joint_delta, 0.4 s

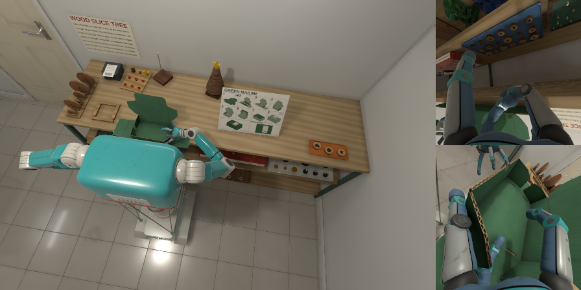R joints 24 33 -43 107 82 -47 40, 373 -16 836, 6 89 -44, 100 -6 3, 126, tips 0 -87 116, 46 0 123, 0 94 110, -18 0 121. L joints -9 71 -64 125 117 38 -127, 256 291 736, 78 -34 -52, 3 86 -51, 0, tips 0 -8 108, 73 0 123, 0 7 91, -72 0 123. Torso joints 441. Base. Camera -317 -394 2176, 44 2 -90, 14 -99 5

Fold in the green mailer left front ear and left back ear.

R491494497488511505482500t500504502i500500500m500503497r484500504 L501501500500501499501500t500485479i500500500m500503504r500500500
